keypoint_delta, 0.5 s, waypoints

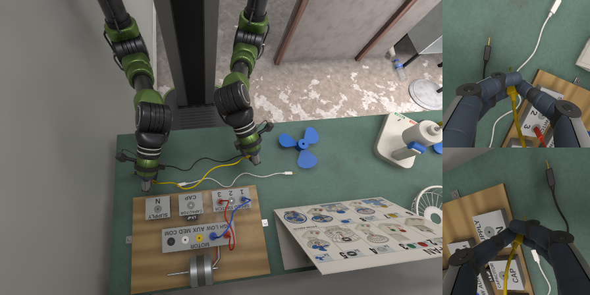R -184 670 124, -18 95 -24, 6 25 97, 0, tips 0 -8 143, 12 0 144, -12 14 147. L 139 659 206, 23 96 -14, 42 -23 -88, 0, tips 0 7 144, 12 -2 144, -12 -14 147. Base. Camera 776, 6 94 34, 100 -6 0

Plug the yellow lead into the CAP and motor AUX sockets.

R473490435568482455581486451t500506498i500499499m500489496 L458499493452484432430487424t500495498i500501499m500513495 B500500500
